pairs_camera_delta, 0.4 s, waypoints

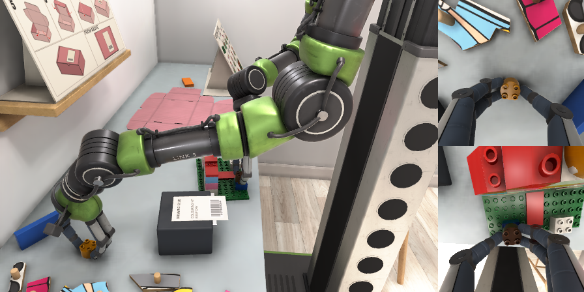R 60 76 839, -7 85 52, -10 -53 84, 22, tips 0 -20 144, 12 20 146, -12 18 146. L -266 202 653, -3 86 50, -96 -17 23, 25, tips 0 22 145, 12 -21 147, -12 -20 146. Base. Camera 1281, 3 -86 -50

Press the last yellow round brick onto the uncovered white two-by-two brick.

R: position x=+1 y=+10 z=+7 rotation rx=+0.0 ry=+0.0 rz=+0.0 grip=-15 thumb thumb_x=+0 thumb_y=+22 thumb_z=-9 index index_x=+0 index_y=-19 index_z=-7 middle middle_x=+0 middle_y=-17 middle_z=-6 | L: position x=+0 y=+0 z=+0 grip=-15 thumb thumb_x=+0 thumb_y=-3 thumb_z=-1 index index_x=+0 index_y=+3 index_z=-1 middle middle_x=+0 middle_y=+2 middle_z=-1 | base forward=+0 left=+0 turn_left=+0.0
